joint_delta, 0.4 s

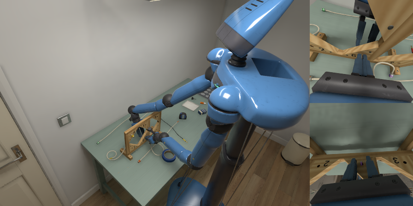R joints 2 40 28 15 -93 -160, 533 -173 90, -40 26 -88, -42 -90 -8, 30. L joints -46 3 76 -18 -32 -152, 478 -139 96, 64 -42 -64, -50 -86 6, 4. Torso joints 828. Base. Camera 252 850 1215, 14 -79 -60, -98 -20 4

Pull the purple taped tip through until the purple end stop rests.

R499525433499540492470 L500500501500500500496 B500500500
